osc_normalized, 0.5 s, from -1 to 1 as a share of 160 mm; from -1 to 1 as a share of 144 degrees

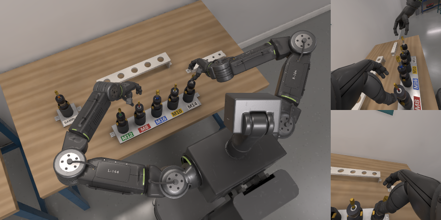R 462 -122 249, 18 39 -90, 90 -44 -1, 46, tips 13 10 105, 20 68 106, 5 69 105, -8 34 54, -18 33 47. L 471 147 235, -21 -18 -96, -62 78 -1, 47, tips 12 -9 105, 20 -69 105, 5 -69 105, -8 -34 55, -18 -33 50. Base. Camera -79 367 1284, 38 -26 -89, -48 -87 5

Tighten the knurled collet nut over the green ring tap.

[0.006, 0.357, 0.068, -0.008, -0.001, 0.256, -0.15, 0.000, 0.000, 0.000, 0.000, 0.000, 0.000, 0.000, 0.000, 0.000, 0.000, 0.000, 0.009, 0.001, -0.002, 0.014, -0.014, 0.190, 0.020, -0.016, 0.012, 0.171, -0.14, 0.000, 0.000, 0.000, 0.000, 0.000, 0.000, 0.000, 0.000, 0.000, 0.000, 0.000, 0.000, 0.000, 0.000, 0.000, 0.000, 0.000, 0.000]
